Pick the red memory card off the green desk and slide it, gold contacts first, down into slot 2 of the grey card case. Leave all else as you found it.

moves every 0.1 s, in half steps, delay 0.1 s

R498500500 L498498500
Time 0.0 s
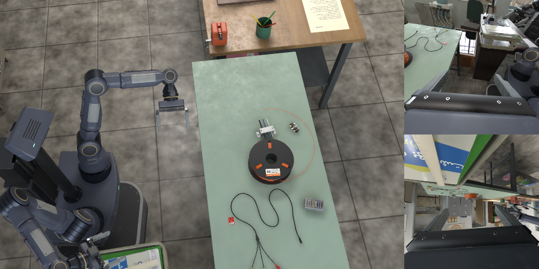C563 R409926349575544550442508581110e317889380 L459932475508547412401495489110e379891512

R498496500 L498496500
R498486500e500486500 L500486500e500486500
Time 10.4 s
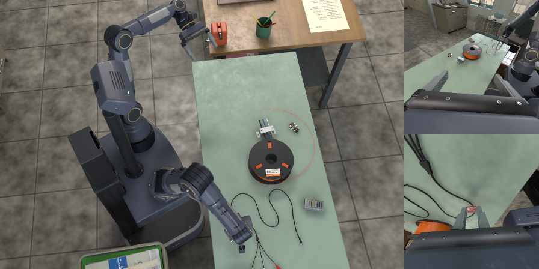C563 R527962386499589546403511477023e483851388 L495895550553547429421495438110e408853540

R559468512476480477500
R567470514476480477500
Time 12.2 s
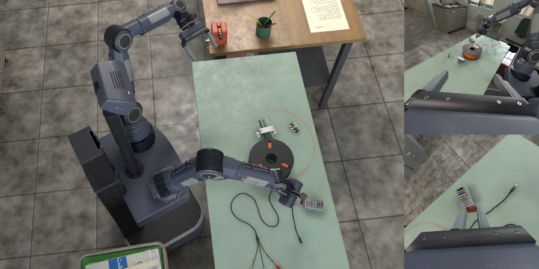C563 R597951399558581490459518411023e501857406 L495895550553547429421495438110e408853540

R551506507476482477500
R547508505476480477500
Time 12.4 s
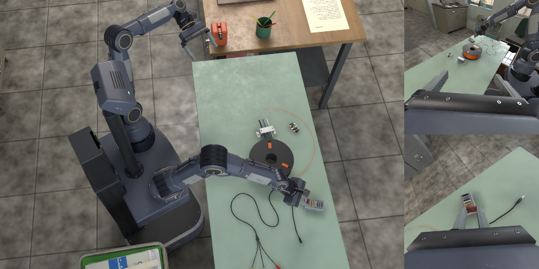C563 R603952399565575488466514407023e505859411 L495895550553547429421495438110e408853540

R540508505476480477500
R533510503480482478500
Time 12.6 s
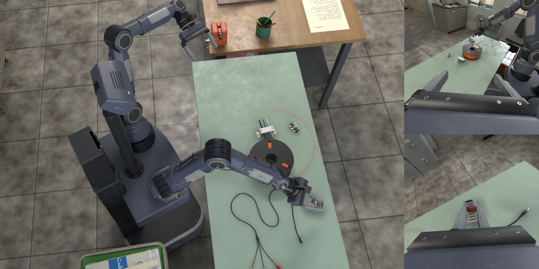C563 R609953400573567486476506403023e508861419 L495895550553547429421495438110e408853540

R527508503481486481500
R523508501489492488500
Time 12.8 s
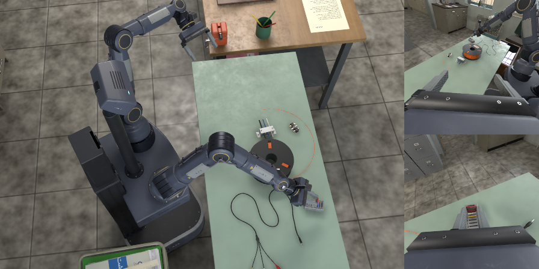C563 R612954401578561486482501402023e511865426 L495895550553547429421495438110e408853540

R520510503
R513510500498500499500
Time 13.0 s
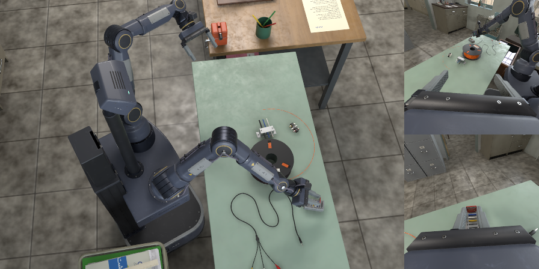C563 R614955401580559486483500401023e513867428 L495895551553547429421495438110e408853540

R504508499
R502504501
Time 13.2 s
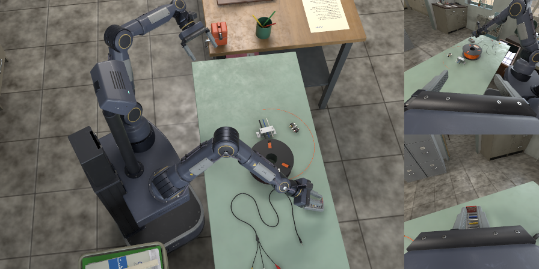C563 R615956401580559486483499401023e514869429 L495895550553547429421495438110e408853540

hold
R498500499
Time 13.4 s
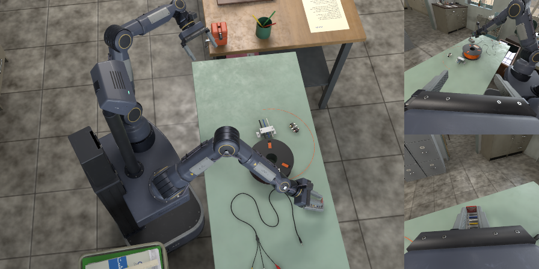C563 R615956401580559486483499401023e514869430 L495895550553547429421495438110e408853540

hold
hold
hold
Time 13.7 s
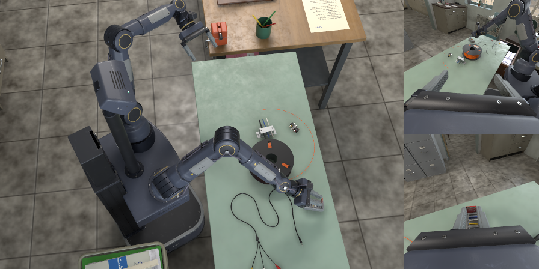C563 R615957401580559486483499401023e514869430 L495895550553547429421495438110e408853540

hold
R497504497
R496510494502500501500
R496514494
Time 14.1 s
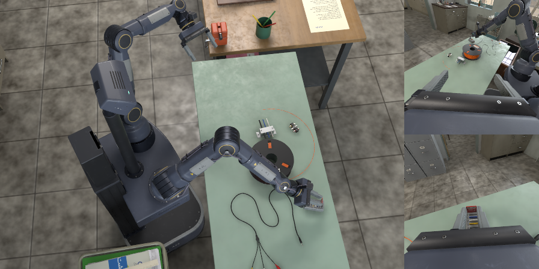C563 R615957401580559486483499401023e515869429 L495895550553547429421495438110e408853540

R497512497
R498510499
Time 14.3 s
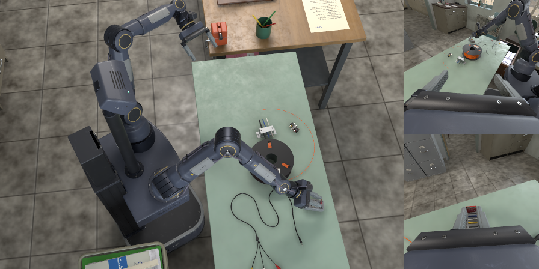C563 R615959400579559486483500401023e516870429 L495895550553547429421495438110e408853540

R498508499
R498506499
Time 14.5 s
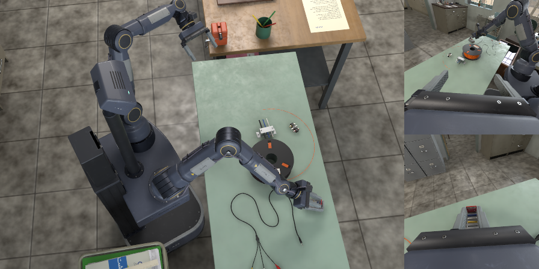C563 R615960401579559486483500401023e516871430 L495895550553547429421495438110e408853540

R498506499
R498506499
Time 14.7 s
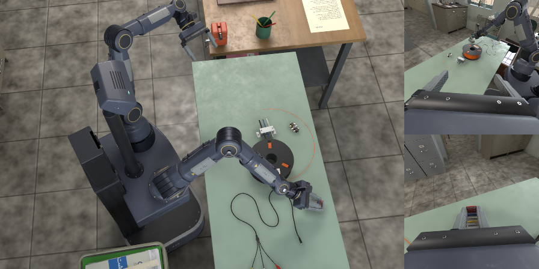C563 R615961401579559486483500401023e516871430 L495895550553547429421495438110e408853540

R498506499
R498504499
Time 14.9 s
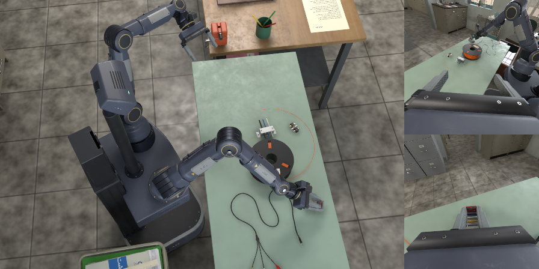C563 R615962401579559486483500401023e517872431 L495895550553547429421495438110e408853540

hold
hold
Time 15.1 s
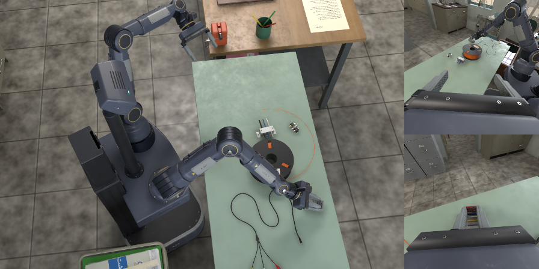C563 R615962400579559486483500401023e517872431 L495895550553547429421495438110e408853540

hold
R497502501502500507509
R497506501504500514500
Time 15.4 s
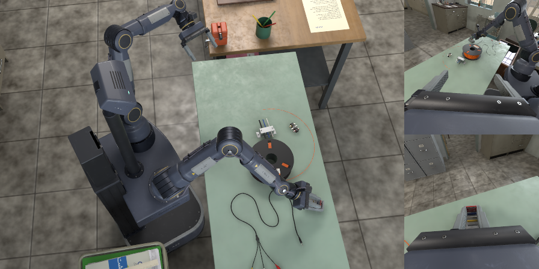C563 R615962401579560486483500401023e517872429 L495895550553547429421495438110e408853540

R496504499505500523500
R494504498505500529500
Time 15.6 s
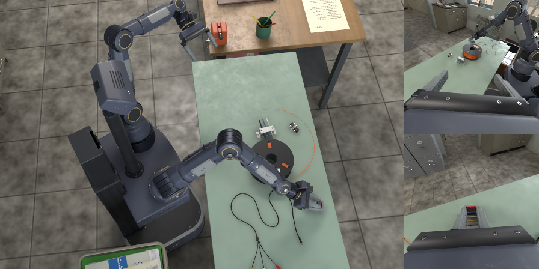C563 R615963401575565487483500401024e517870421 L495895551553547429421495438110e408853540

R497500497506500534500
R499496497505500535500
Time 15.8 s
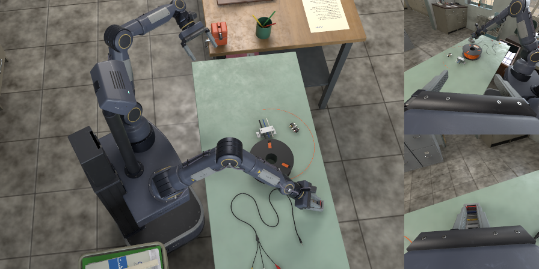C563 R614964401567573488483500402024e516869408 L495895550553547429421495438110e408853540

R498494499507498536500
R496498505509498537500
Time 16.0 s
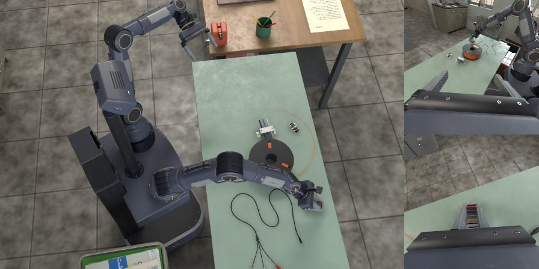C563 R614963400555583490483499401024e517871400 L495895550553547429421495438110e408853540

R495500503508500539500
R495502503507500536500
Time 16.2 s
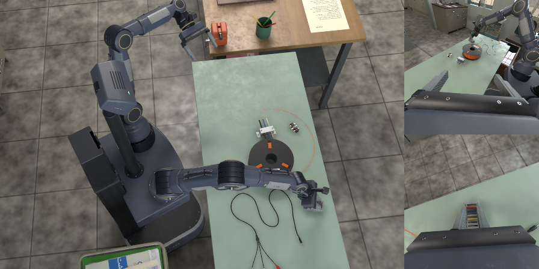C563 R614963400546589492483500401024e520874397 L495895550553547429421495438110e408853540

R496502501507500536500
R497504501507500536500
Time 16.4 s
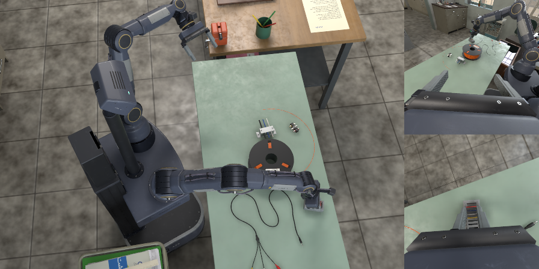C563 R614963400531595495483500401024e523879396 L495895550553547429421495438110e408853540

R497502501506500534500
R496502501504500531500
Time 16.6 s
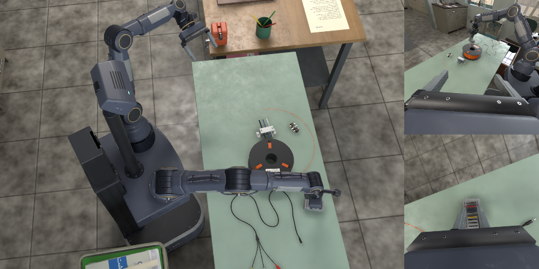C563 R614963401521598496483500401024e527885397 L495895550553547429421495438110e408853540

R496502499504500525500
R496502499503500516500
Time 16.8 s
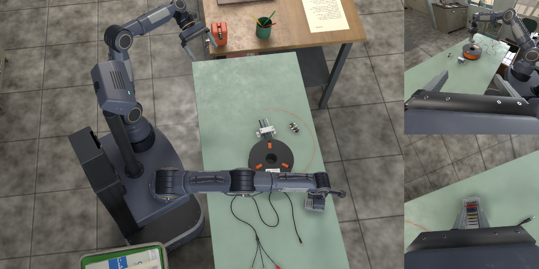C563 R614964401511599498483500401024e531892399 L495895550553547429421495438110e408853540

R498500499502500507500
R497498501
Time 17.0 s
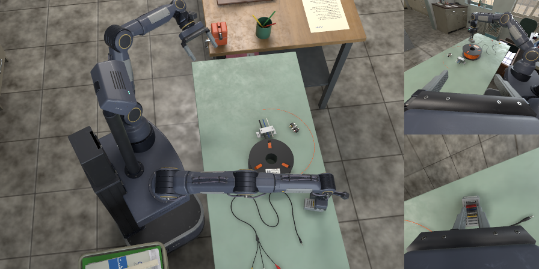C563 R614964401506600499483500401024e533894399 L495895550553547429421495438110e408853539

hold
hold
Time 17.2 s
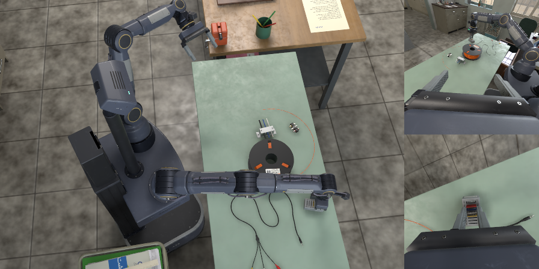C563 R614964401506600499483500401024e533895399 L495895550553547429421495438110e408853539

R498498499500500500515
R498498499500500500512
